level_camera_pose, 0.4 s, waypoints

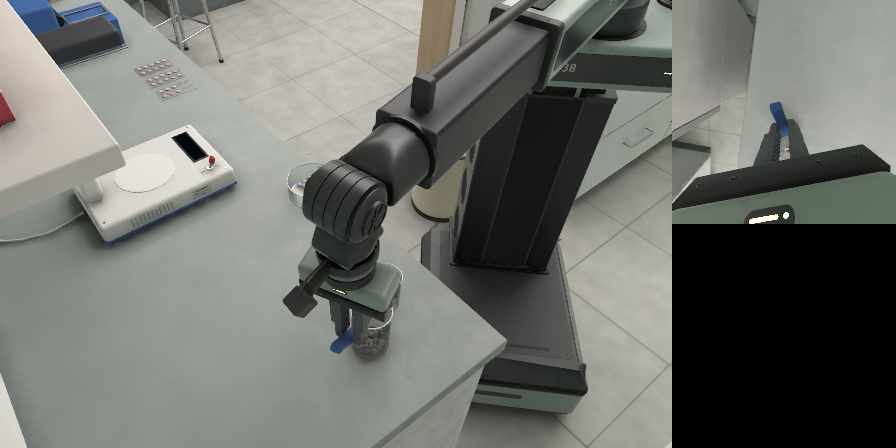R 12 624 403, 3 100 8, -89 0 45, 15. Camera 767, -1 72 69, 100 1 0
R503656351503600508411500545015

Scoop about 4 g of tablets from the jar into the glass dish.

R504656353498600498411499545000
